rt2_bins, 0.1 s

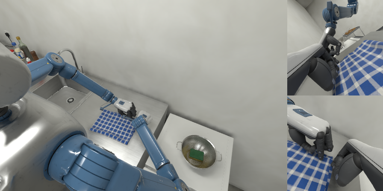R 635 -112 78, 4 22 -98, 100 0 4, 0, tips 30 62 114, 25 65 176, 9 62 106, -14 57 94, -31 55 85. L 639 -44 80, 0 -50 -87, 0 87 -50, 0, tips 30 -62 114, 25 -67 177, 9 -62 105, -15 -58 94, -31 -55 85. Camera -10 -437 1149, 63 29 -72, 45 -89 3

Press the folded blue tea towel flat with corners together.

0 130 128 128 128 128 128 255 128 128 128 128 128 128 128 128 128 128 128 128 128 128 128 128 128 128 128 128 128 254 128 128 128 128 128 128 128 128 128 128 128 128 128 128 128
